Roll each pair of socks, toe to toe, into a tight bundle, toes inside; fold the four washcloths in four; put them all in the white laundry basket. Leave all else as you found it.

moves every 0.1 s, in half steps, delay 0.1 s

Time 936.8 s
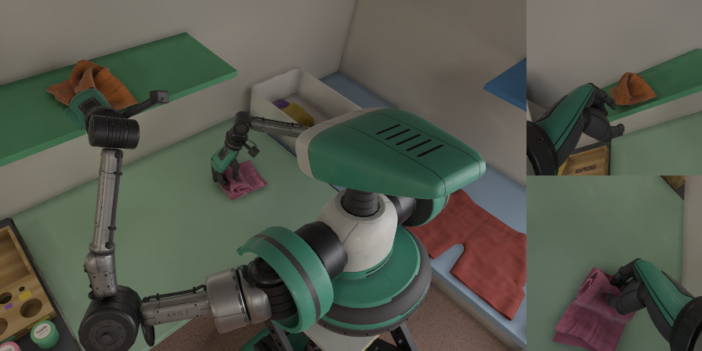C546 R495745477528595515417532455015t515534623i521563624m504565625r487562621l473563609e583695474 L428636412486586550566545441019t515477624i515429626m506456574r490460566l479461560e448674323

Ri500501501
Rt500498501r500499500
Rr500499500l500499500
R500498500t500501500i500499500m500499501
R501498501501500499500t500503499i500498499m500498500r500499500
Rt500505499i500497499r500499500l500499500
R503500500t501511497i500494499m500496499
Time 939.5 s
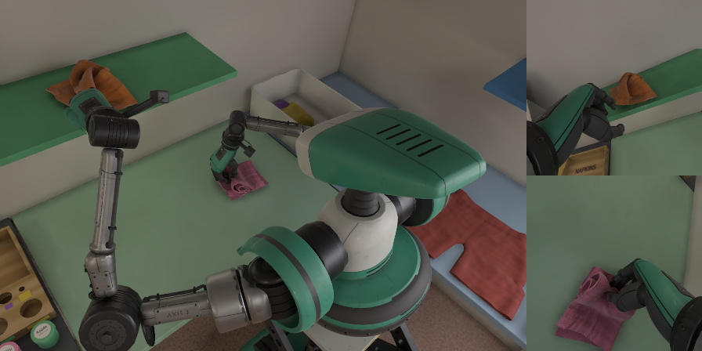C546 R494743477536591519419541457003t515540623i520558626m504557625r487553622l473554609e579693474 L428636412486586549566545441019t515477624i515429626m506456574r490460566l479461560e448674323

R486488491508500485500r500499500l500499500
R486488491506500489500m500494498
R488490492506500489500
R486492494507500490500i500487496
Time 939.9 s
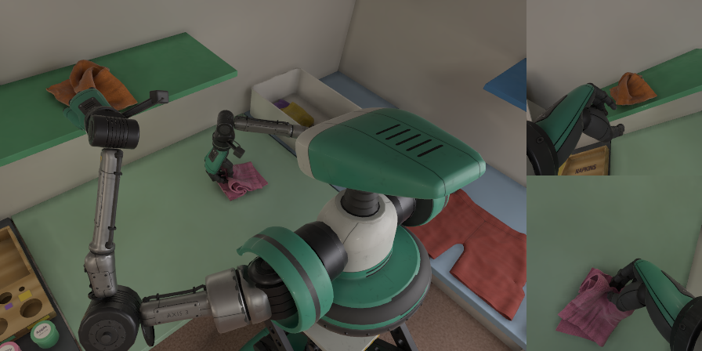C546 R492741475545586524424551459003t515540623i520558626m504557625r487552622l473554609e571689471 L428636412486586550566545441019t515477624i515429626m506456574r490460566l479461560e448674323

R486492491506500492500t502519493
R486492491505500490500r500499500
R486492494506500489500t502520492m501494498l500499500
R486492494505500490500i499487495r500498500
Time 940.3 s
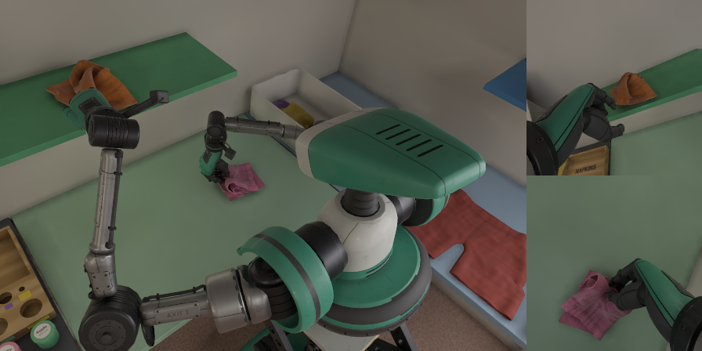C546 R489739474551581528429558462002t516539624i521557626m503556625r487552622l473553609e564687468 L428636412486586550566545441019t515477624i515429626m506456574r490460566l479461560e448674323

R493494496503500494500
Rl500499500
Rm500494497
hold
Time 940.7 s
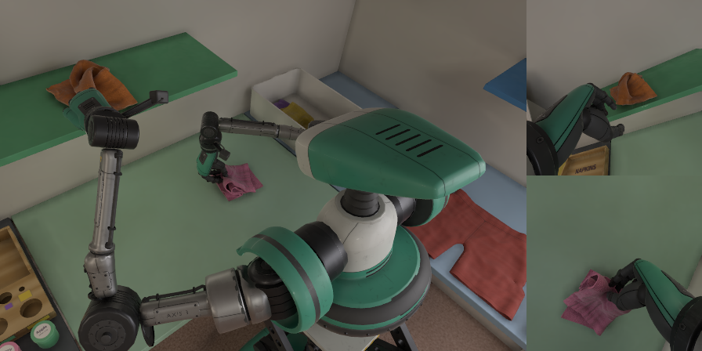C546 R488738473554579529431562463002t516539624i521557626m504556625r487550622l473552609e560685466 L428636412486586550566545441019t515477624i515429626m506456574r490460566l479461560e448674323

R500498500 L503504503t501501500i500499500
R504494502496498507500 L517526512500506500500
R507490504494498514500 L533552521499512501500t500502500i500499500
R511488506491498517500 L542564527497516500500i500499500
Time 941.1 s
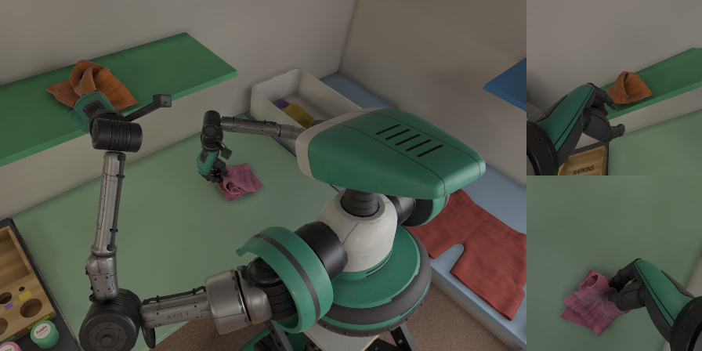C546 R488738473551581528429559461002t516539624i521557626m504556625r487550622l473552609e561686466 L430640414487586550564546439021t515478624i515428626m506456574r490460566l479461560e448675322

R511486506491498517500 L543564528497516500500t500502500i500499500
R511488506491498517500 L542566527497516500500
R511490506491498517500 L540566525499514501500t500502500i500498500
R510490507491498517500 L540566528500514500500t500501500
